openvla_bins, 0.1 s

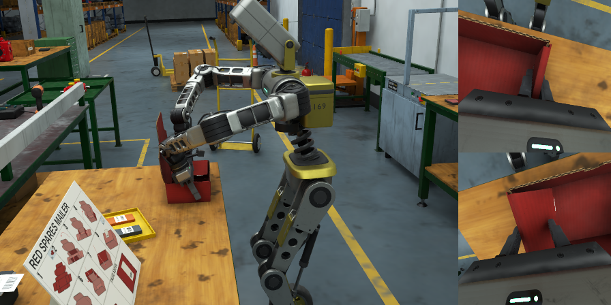R -152 52 1943, 20 93 31, 5 30 -95, 54. L -115 155 1758, 45 84 31, 7 31 -95, 11. Base. Camera 1514, -3 -95 -31

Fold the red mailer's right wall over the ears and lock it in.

130 130 131 128 129 120 109 128 128 128 128 128 128 26 128 128 128
